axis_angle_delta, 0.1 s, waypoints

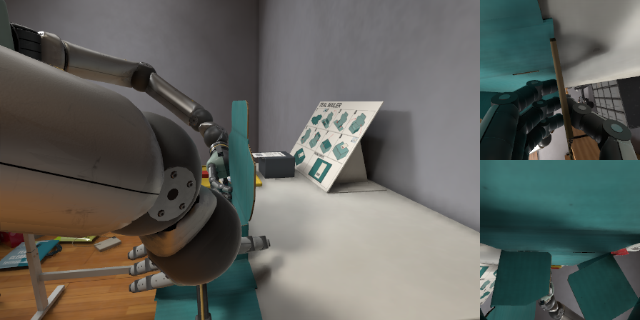R 520 -123 24, -2 80 -60, -99 -9 -9, 126, tips 0 -102 125, 23 102 129, 0 101 129, -23 102 129. L 588 101 47, 11 -87 -49, 97 0 22, 0, tips 0 11 143, 23 -10 145, 0 -5 146, -23 1 143. Base. Camera 538 -509 269, 12 97 -22, 99 -12 -1

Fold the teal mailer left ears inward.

right position: -0.1 1.7 -0.1; rotation: 0.19 -0.98 0.00 0.4; thumb: 0.0 0.0 0.0; index: 0.0 -0.1 0.0; middle: 0.0 0.1 -0.1; ring: 0.0 0.0 0.0
left position: 0.0 0.0 -0.1; rotation: -0.61 0.54 0.58 0.3; thumb: 0.0 -2.1 -1.1; index: 0.0 1.1 -0.5; middle: 0.0 1.6 -0.9; ring: 0.0 1.0 -0.6
base: 0.0 -0.1 0.0
